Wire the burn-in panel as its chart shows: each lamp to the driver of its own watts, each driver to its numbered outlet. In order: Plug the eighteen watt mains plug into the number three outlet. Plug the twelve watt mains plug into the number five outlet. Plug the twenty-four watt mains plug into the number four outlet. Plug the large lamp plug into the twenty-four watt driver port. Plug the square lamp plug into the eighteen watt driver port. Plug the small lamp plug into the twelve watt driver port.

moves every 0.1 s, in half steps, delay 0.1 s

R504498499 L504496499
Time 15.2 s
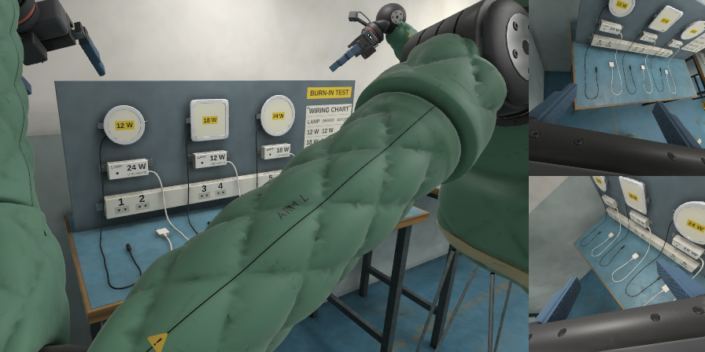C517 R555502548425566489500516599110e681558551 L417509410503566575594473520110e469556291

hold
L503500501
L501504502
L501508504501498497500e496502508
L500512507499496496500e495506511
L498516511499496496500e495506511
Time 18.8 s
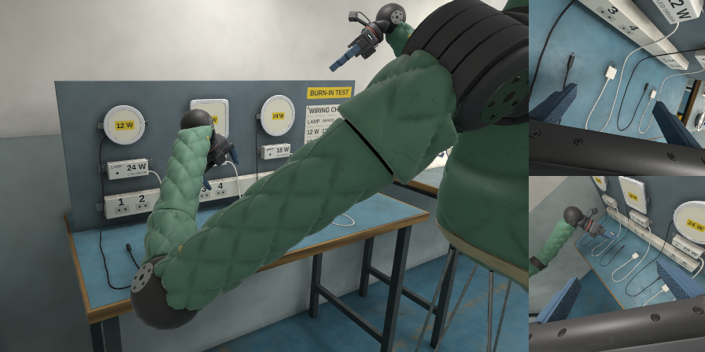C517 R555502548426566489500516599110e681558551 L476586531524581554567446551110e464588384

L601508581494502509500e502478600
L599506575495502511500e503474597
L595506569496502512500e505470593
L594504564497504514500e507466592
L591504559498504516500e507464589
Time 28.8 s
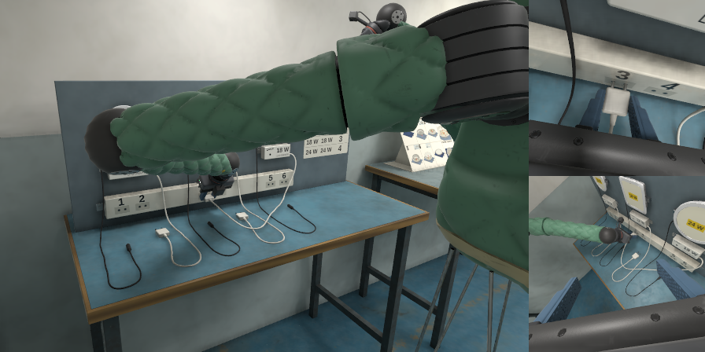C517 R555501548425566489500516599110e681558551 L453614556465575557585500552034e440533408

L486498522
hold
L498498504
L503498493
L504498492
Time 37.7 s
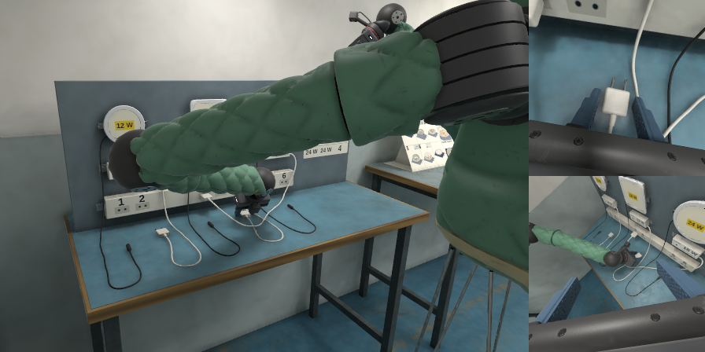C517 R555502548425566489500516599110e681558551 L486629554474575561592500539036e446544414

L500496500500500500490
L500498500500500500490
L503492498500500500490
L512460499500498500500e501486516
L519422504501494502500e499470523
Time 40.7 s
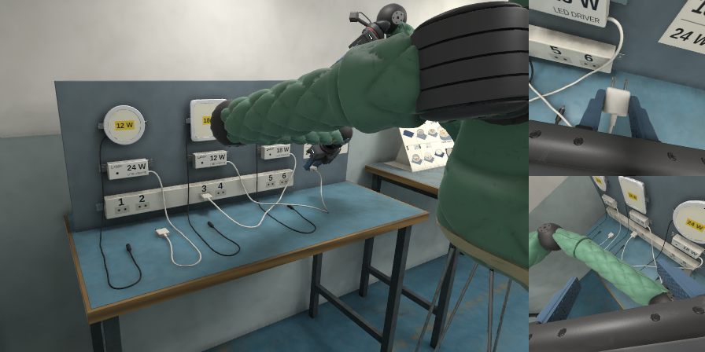C517 R555502548425566489500516599110e680558552 L547603596465575557585500552034e484539469

L439562459e473534463
L420534446e450512452
L410508442e441500446
L409498455e447494451
L414498476
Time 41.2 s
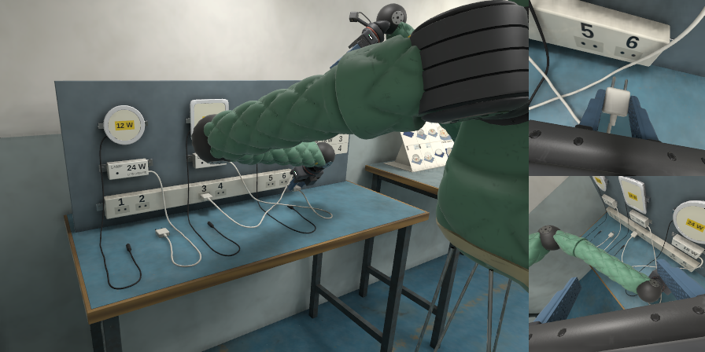C517 R555502548425566489500516599110e681558552 L527615584465574557586500552034e470541455

L438496508
L464496529
L487496523
hold
hold
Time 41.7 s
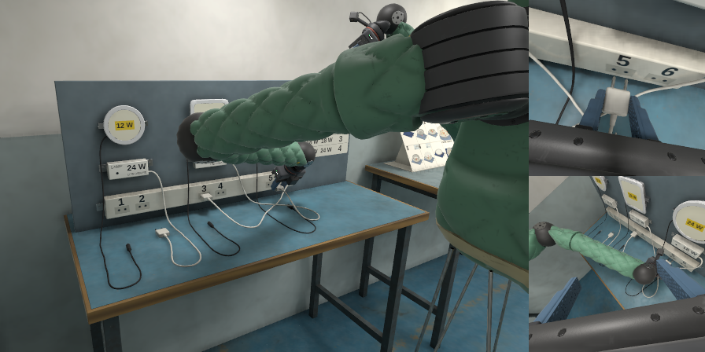C517 R556502549425566489500517599110e681558552 L516615587465575557586500552034e468540453

hold
hold
hold
L496498505
L491498508
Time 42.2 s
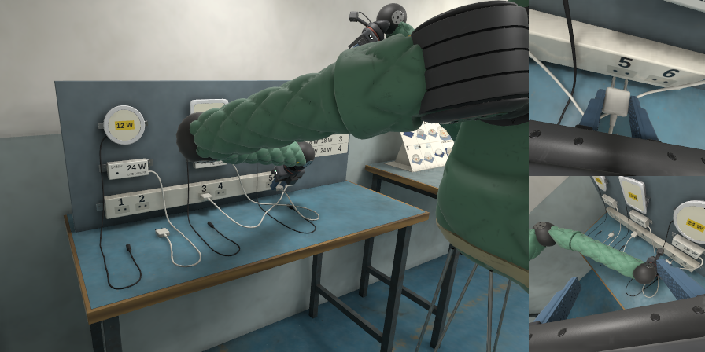C517 R555502548425566489500516599110e681558552 L515615587465575557586500552034e468540453

L489496512
L489496512
L488496515
L488498518
L484498523e520498523
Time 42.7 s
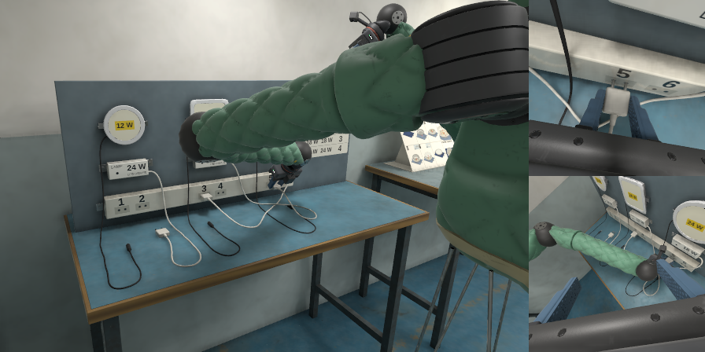C517 R555502548425566489500516599110e681558552 L513615591465575557586500552034e469540455

L484498523
L485498520
L488498515
L495498503
L499498496
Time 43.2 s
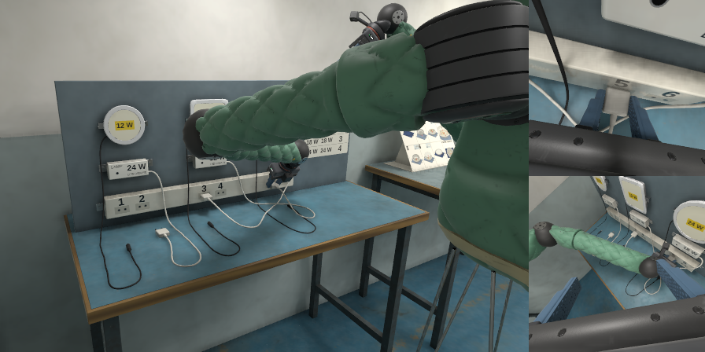C517 R556502548425566489500516599110e681558551 L512615593466575556585500552034e470539456

L503498493503500501500
hold
hold
L501498494500500500516
hold
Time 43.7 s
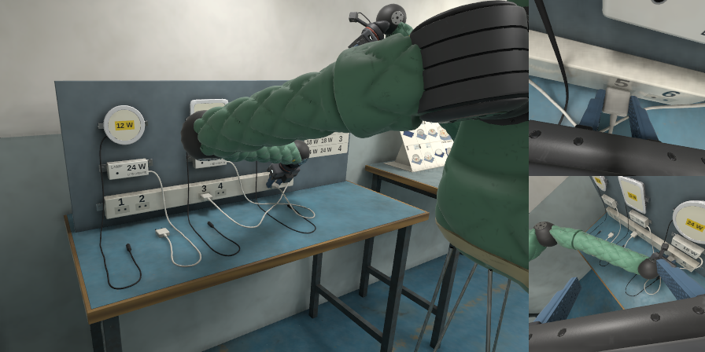C517 R555502548425566489500516599110e681558552 L512615593465574557585500552034e470539456

hold
hold
L502492492
L507472471
L507452447
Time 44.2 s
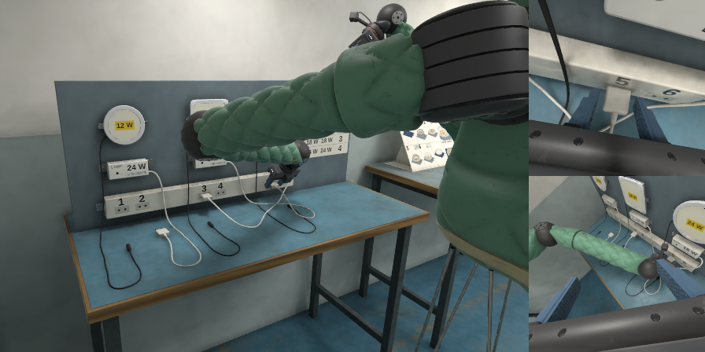C517 R555502548425566489500516599110e681558552 L512614592465574557585500552050e468538454

L497446425e460478462
L484448412500498500500e452476450
L464460411e451482442
L446472413499498498500e448486431
L429480420499496498500e451488427
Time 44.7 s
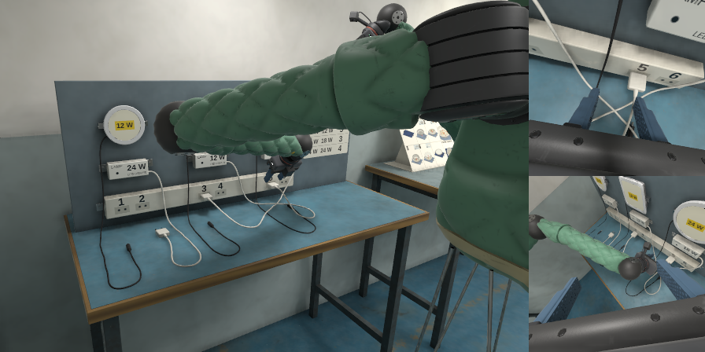C517 R555502548425566489500516599110e681558551 L508602571465574557585500553050e453532437

L422486425e454488425
L418490430498498501500e459486429
L416492434e462488427
L415494435500498500500e466490424
L416494436500496500500e468488425
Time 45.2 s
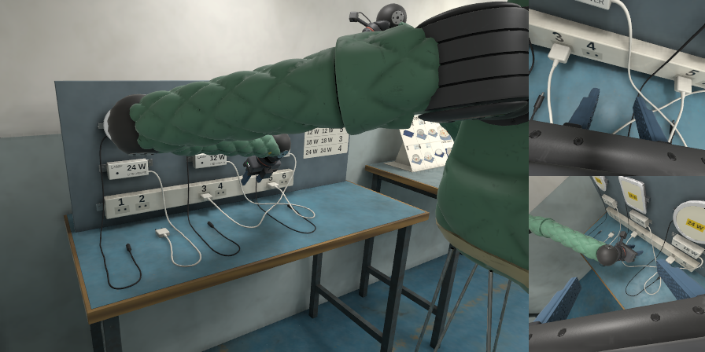C517 R555502548425566489500516599110e681558551 L486599552463575556584500555050e441527414

L414496437e472488427
L414498440500498500500e476492425
L412500441e479490427
L414502440500498500500e484490434
L415506442500496500500e486490437
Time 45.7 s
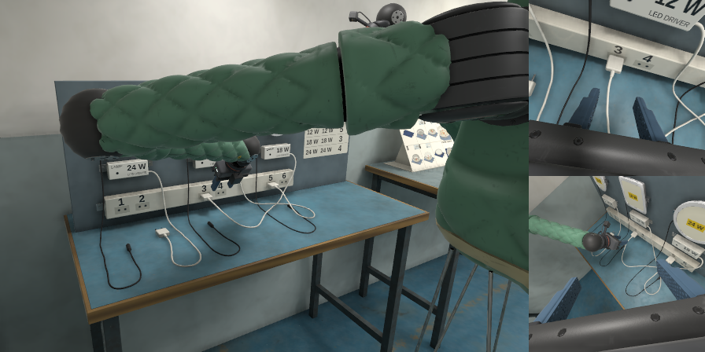C517 R555502548425566489500516599110e681558551 L462599535462575555582500557050e434523391

L415510442e490490442
L416512444500498500500
L415518442
L419526444500498500500e496498452
L421530447500496500500
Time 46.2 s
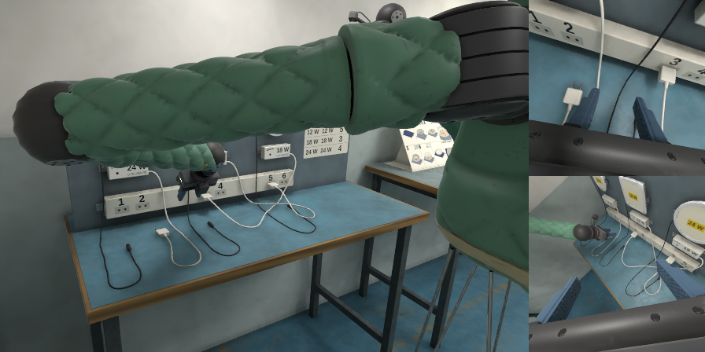C517 R555502548425566489500516599110e681558551 L439604520461575554581500558050e431520372

L435530457
L448530465
L472516480
hold
L504496499
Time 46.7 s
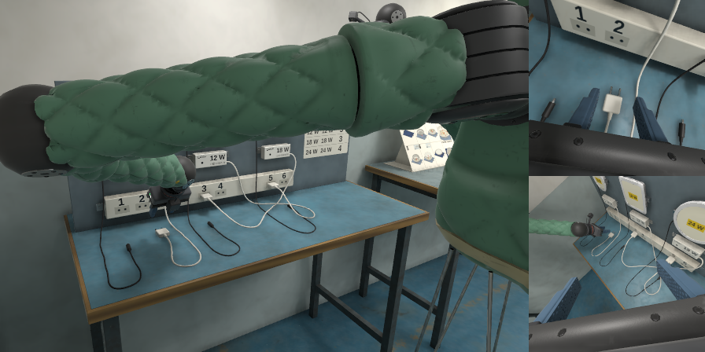C517 R555502548426566489500516599110e681558551 L424611511461575553580500560050e431521365

hold
hold
hold
L504496499
hold
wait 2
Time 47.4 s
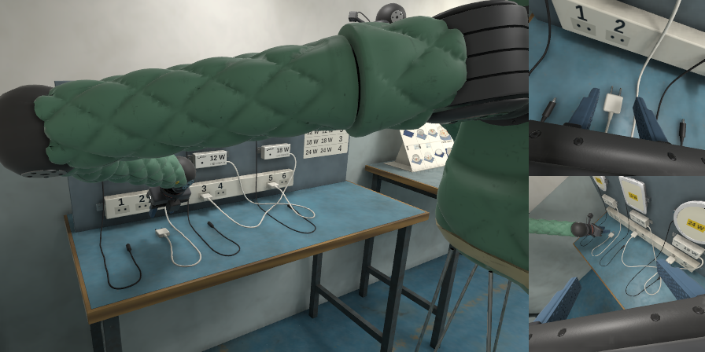C517 R555502548426566489500516599110e681558551 L425611511461575553580500560050e431521365

L500528507498500501496e502512535
L496558512
L498564511
L501554502
L502538499
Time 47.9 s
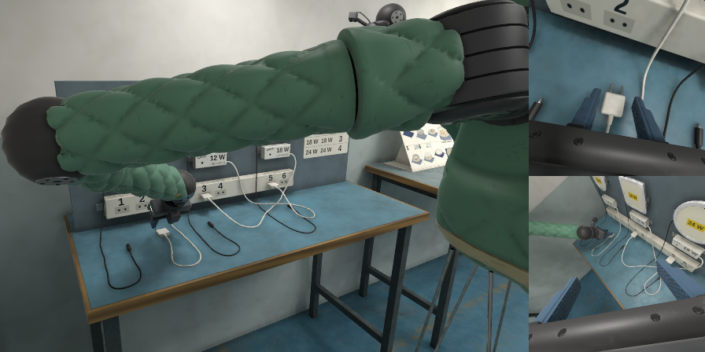C517 R555502548426566489500516599110e681558551 L424624513460575553580500560046e432527370

L503526498
L503512498
hold
hold
L503498501500500500460
L503498501500500500460
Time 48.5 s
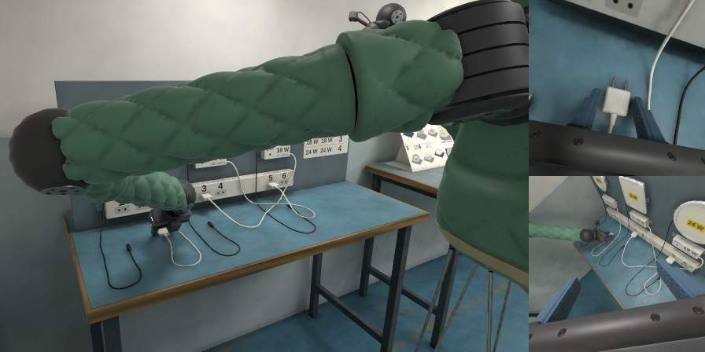C517 R555502548425566489500516599110e681558551 L424628513460575553580500560046e433529371

L502496499500500500460
L503494498500500500466
L503488498e500496517
L504456499e497484509
L504418502e493468497
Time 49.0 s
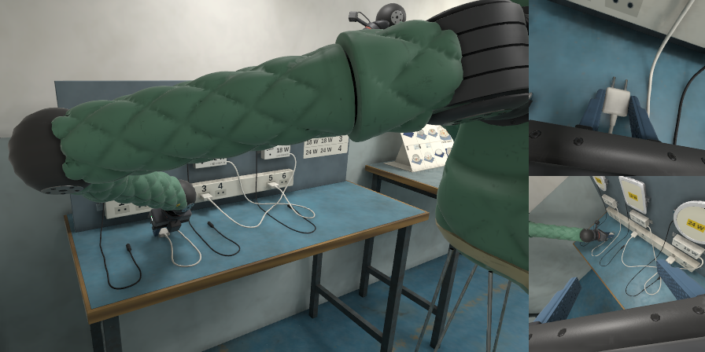C517 R555502548426566489500516599110e681558551 L424627513460575553580500560034e432527370

L508398502500502500500e492460496
L511392505e492458496
L516388509500504500500e494460502
L523390513e495462506
L535398520500504500500
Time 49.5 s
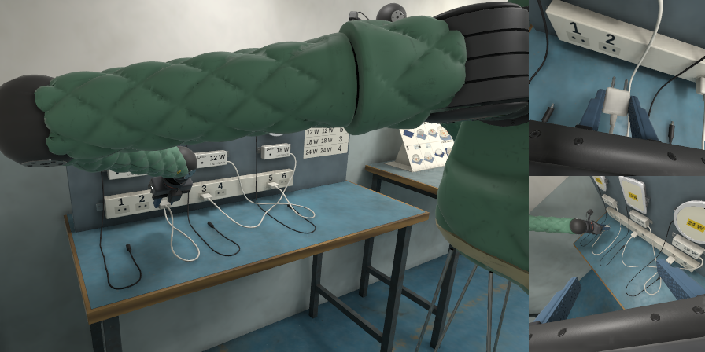C517 R555502548425566489500516599110e681558551 L426599515462575554581500558034e430515366

L549408530
L567422542498504501500
L581444549498504501500e501490569
L588464554500504500500e505496582
L593476558e508504591
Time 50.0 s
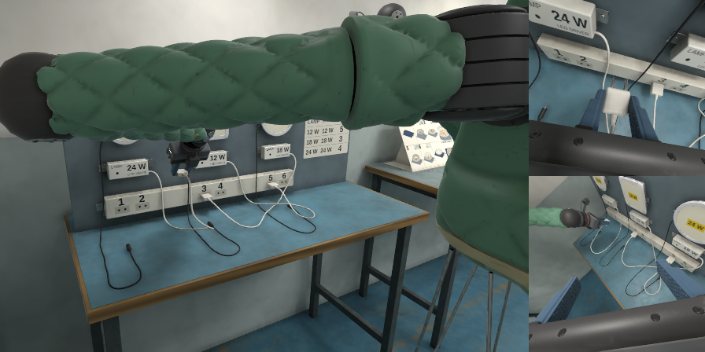C517 R555502548426566489500516599110e681558551 L442580525463575555583500555034e430511377

L595492559500504500500e512516593
L595504559e516522595
L588524554e521528595
L580542550501502502500e525536590
L561566541e527546579
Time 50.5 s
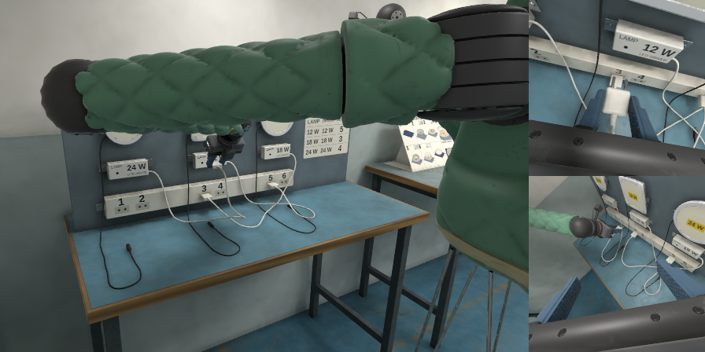C517 R555502548426566489500516599110e681558551 L466582541465575555585501553034e434516400

L543586531e527554564
L527598523e526556552
L515600522e526556545
L495586532e526552543
L482568541e528544544
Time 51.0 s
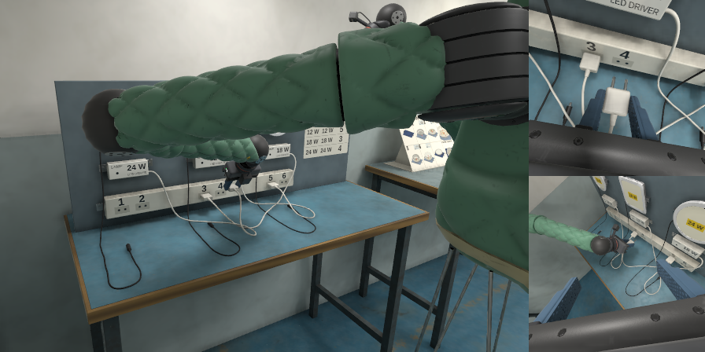C517 R555502548425566489500516599110e681558551 L475608550465575556585501553034e440529412

L476536543e523522545
L476508540
L484494523
hold
hold
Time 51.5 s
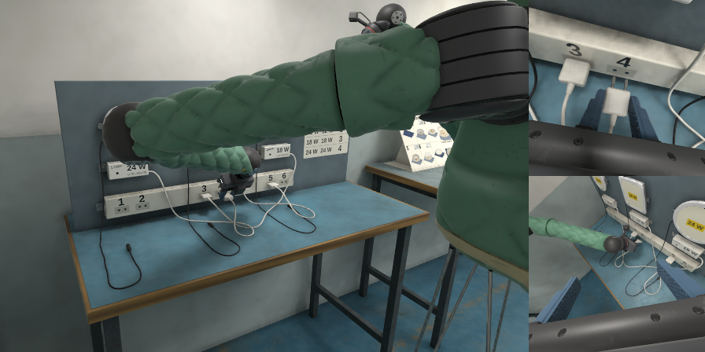C517 R555502548425566489500516599110e681558551 L469615559465575556585501553034e443531417

L502496499
hold
hold
L499498498
hold
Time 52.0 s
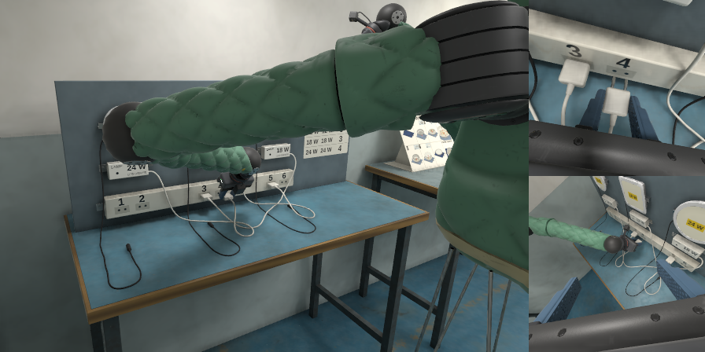C517 R555502548425566489500516599110e681558551 L470615559465575556585501553034e443532417

hold
hold
L497496502501500497500
L493496507
L492496510
L493496512
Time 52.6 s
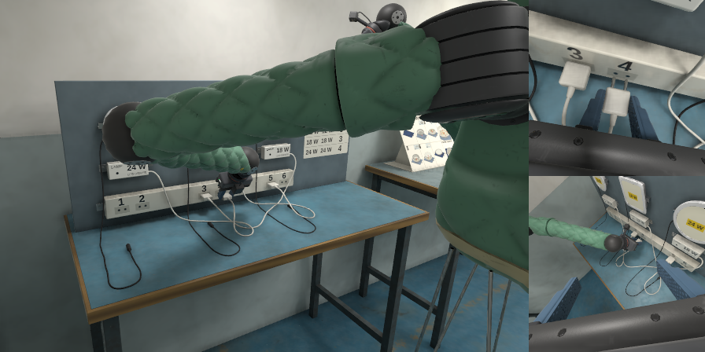C517 R555502548425566489500516599110e681558551 L468615560466575556585500553034e443532418

L491496516
L487498521
L484498523
L484498523
L485498520
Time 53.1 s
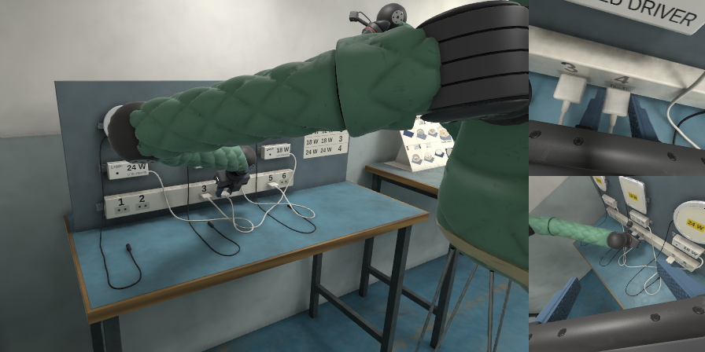C517 R555502548425566489500516599110e681558551 L466614564466576556585500552034e445532421

Le510500522
L495498503504500502500
L501498494
L503498493
L504498492
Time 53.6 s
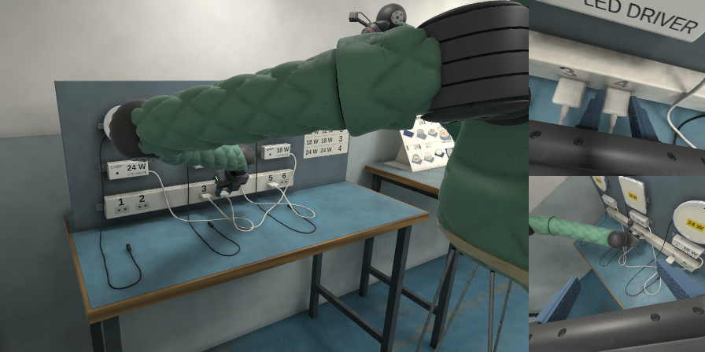C517 R555502549425566489500517599110e681558551 L465615565465575556585500552034e444531421

hold
hold
L504498495499500498516
hold
hold
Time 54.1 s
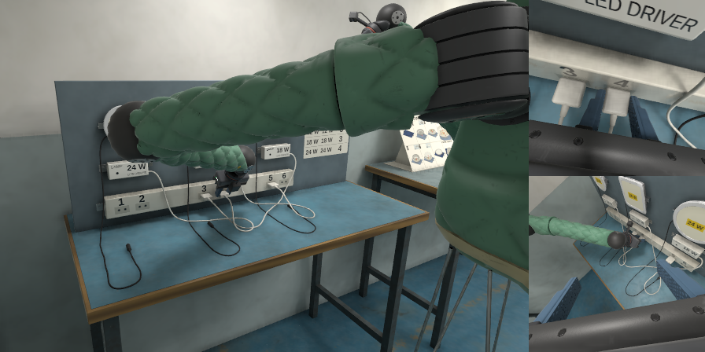C517 R555502548425566489500516599110e681558551 L465615565466575557585500552034e444531420

hold
L504492495
L521472481
L545452467
L570444464501502502500e496482501
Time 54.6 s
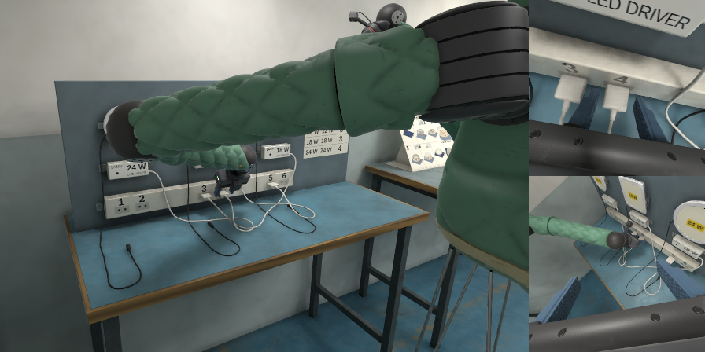C517 R555502548425566489500516599110e681558551 L469611562466575556585500552050e443529418

L587448472500504500497
L600456483500504500500
L605468491
L608480502500504500495e528508556
L609486511500506500490e534508564
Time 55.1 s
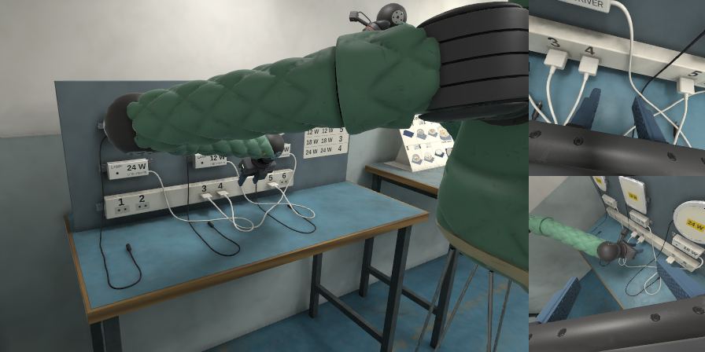C517 R555502548425566489500516599110e681558551 L494600557467575558587499550042e445528424

L606500520501506502500e540516570
L606516527500506500500
L598530535500506500500
L586538538501506502500e557536570
L577542535
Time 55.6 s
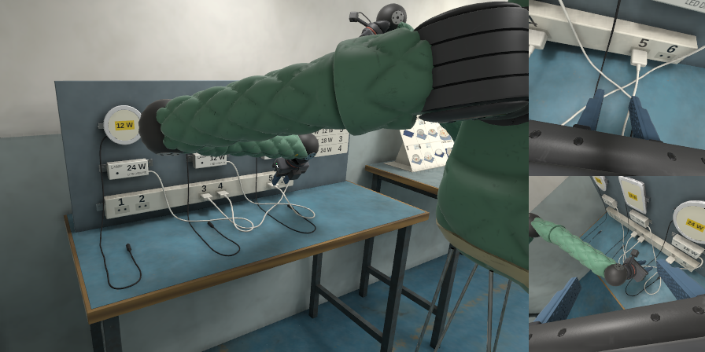C517 R555502548425566489500516599110e681558551 L521604565470574560589500545037e457535442

L557534527502502499497
L531520513
hold
hold
hold
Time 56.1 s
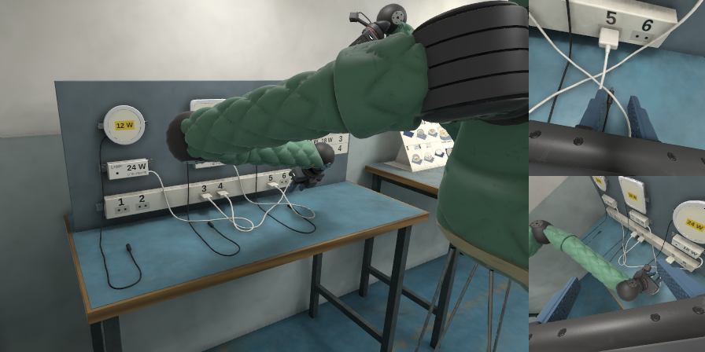C517 R555502548425566489500516599110e680558552 L532611570471574561590500543034e463539448

hold
hold
hold
hold
hold
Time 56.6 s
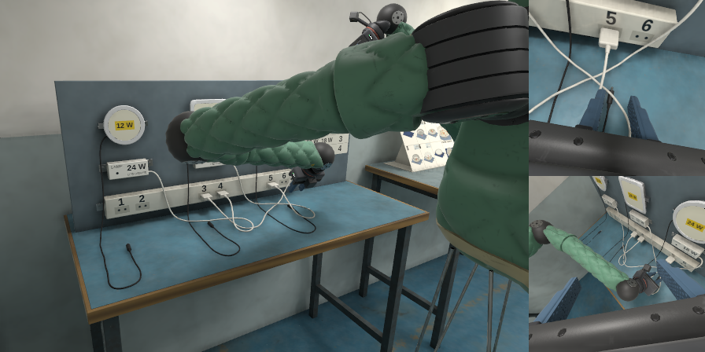C517 R556502548425566489500516599110e681558551 L532611570471574561590500543034e463539448

hold
L496528493500500500485
L493558490e514532500
L494564492e516532502
L497550495501500502500
L499538496
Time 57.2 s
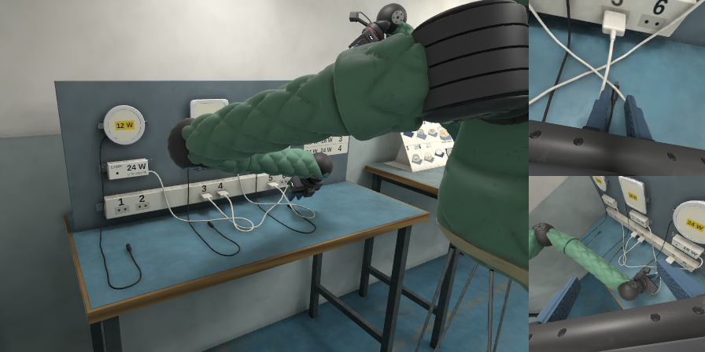C517 R555502548425566489500516599110e681558551 L530622569471574560590500543019e465545447

L500526500
L490516514
L484510526
L487502521
hold
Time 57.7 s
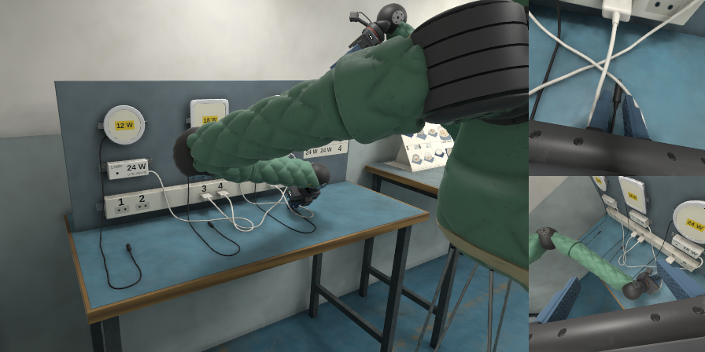C517 R555502548425566489500516599110e681558551 L528628573470574561590500544019e467548448

L499496498
L498496497500500500491
L498496497500500500491
L501496497500500500491
L501498497500500500494
